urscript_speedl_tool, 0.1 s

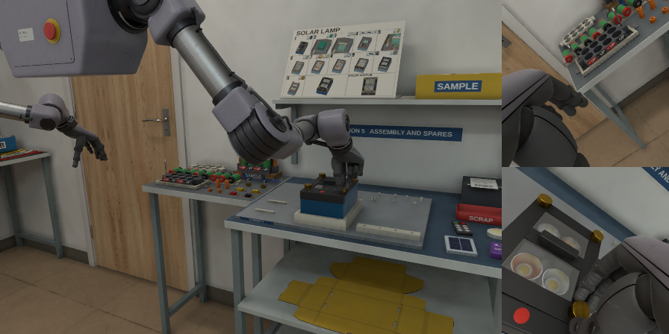R 256 323 1061, -1 100 -1, 57 1 82, 14, tips 14 33 124, 22 64 125, 5 61 125, -12 41 59, -27 38 54. L -578 273 1305, 0 100 0, -48 0 -88, 96, tips 15 12 123, 26 -105 124, 5 -106 125, -16 -106 122, -40 -102 103. Base. Camera 451, -1 23 97, 100 3 0

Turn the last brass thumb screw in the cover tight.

speedl(in_tool([-0.003, 0.002, -0.005, -0.01, -0.01, 1.89]), a=5) # right
rq_move(254) # right
set_thumb([0.000, 0.000, 0.000]) # right
set_index([0.000, 0.000, 0.000]) # right
set_middle([0.000, 0.000, 0.000]) # right
set_ring([0.000, 0.000, 0.000]) # right
set_little([0.000, 0.000, 0.000]) # right
speedl(in_tool([0.000, 0.000, 0.000, 0.00, 0.00, 0.00]), a=5) # left
rq_move(0) # left
set_thumb([0.000, 0.000, 0.000]) # left
set_index([0.000, 0.000, 0.000]) # left
set_middle([0.000, 0.000, 0.000]) # left
set_ring([0.000, 0.000, 0.000]) # left
set_little([0.000, 0.000, 0.000]) # left
set_base([0.000, 0.000, 0.00])
